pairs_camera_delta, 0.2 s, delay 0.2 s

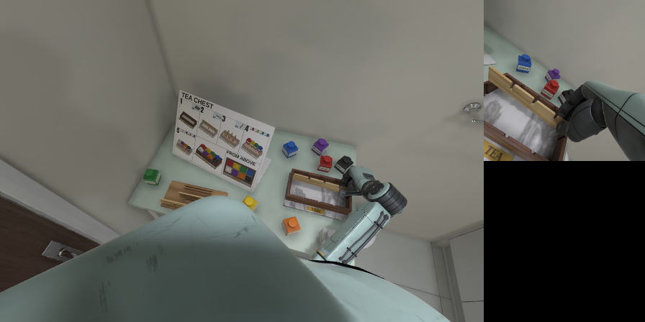R 392 103 879, -3 48 88, 27 -84 47, 0, tips 20 46 149, 31 66 150, 8 65 150, -14 51 68. Base. Head 62 57. Camera 893, 0 -55 -84

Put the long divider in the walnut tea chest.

position x=-1 y=+2 z=+3 rotation rx=+0.0 ry=-2.3 rz=-0.9 grip=-1 thumb thumb_x=+1 thumb_y=+11 thumb_z=-3 index index_x=-1 index_y=-4 index_z=-2 middle middle_x=-1 middle_y=-5 middle_z=-2 ring ring_x=+0 ring_y=+0 ring_z=+0 | base forward=+0 left=+0 turn_left=+0.0 | head pan=-0.1 tilt=+0.0
